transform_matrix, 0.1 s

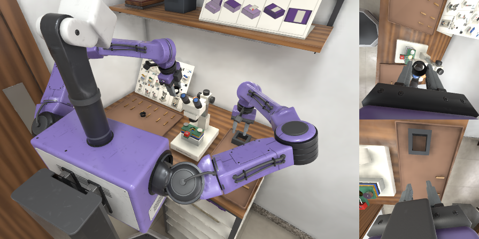R 530 -310 172, 0 0 -100, 7 -100 0, 38. L 461 -17 356, 37 -3 -93, 93 -7 37, 36. Base. Camera -203 -354 812, 69 33 -64, 43 -90 0
right matrix: 0.997 0.075 -0.002 0.530 0.075 -0.997 -0.004 -0.310 -0.003 0.003 -1.000 0.172; gripper: 0.038
left matrix: 0.078 0.927 0.366 0.461 0.997 -0.071 -0.032 -0.017 -0.004 0.367 -0.930 0.356; gripper: 0.036
base: 0.000 0.000 0.000

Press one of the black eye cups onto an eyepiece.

right matrix: 0.997 0.075 -0.002 0.530 0.075 -0.997 -0.003 -0.310 -0.002 0.003 -1.000 0.172
left matrix: 0.130 0.877 0.463 0.444 0.991 -0.115 -0.062 -0.084 -0.001 0.467 -0.884 0.364; gripper: 0.026
